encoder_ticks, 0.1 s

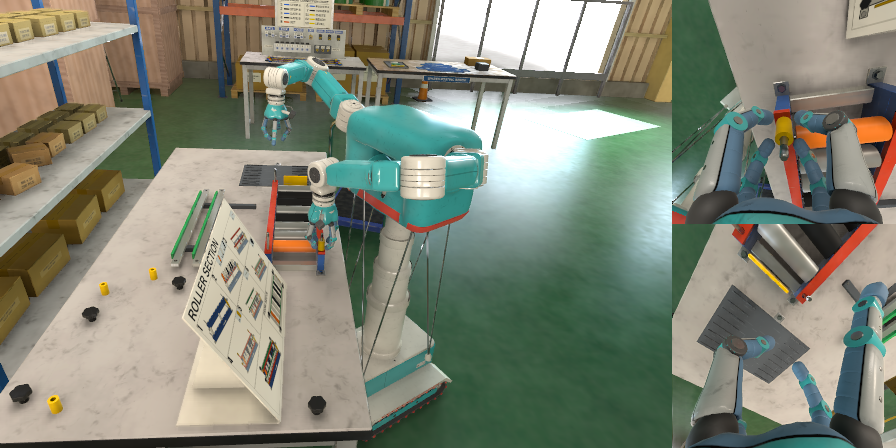R joints 91 117 -73 133 -65 91 -110, 275 -420 1068, 1 0 -100, 84 -54 1, 32, tips 0 -23 123, 92 0 112, 0 23 123, -94 0 111. L joints 99 45 -91 110 -80 73 89, 405 108 942, 0 0 -100, 99 13 0, 35, tips 0 24 123, 24 0 123, 0 -24 123, -25 0 123. Torso joints 424. Base. Camera 976 961 1586, -51 -70 -49, -83 56 6
3078,3375,1222,3560,1310,3082,791,32,0,-23,123,92,0,112,0,23,123,-94,0,111,3178,2564,1011,3294,1135,2879,3058,35,0,24,123,24,0,123,0,-24,123,-25,0,123,424,0,0,2048

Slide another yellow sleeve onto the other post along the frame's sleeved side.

3078,3375,1222,3561,1310,3082,791,32,0,-22,123,96,0,108,0,23,123,-97,0,108,3211,2588,1040,3295,1181,2915,3043,36,0,24,123,25,0,123,0,-25,123,-25,0,123,424,0,0,2048
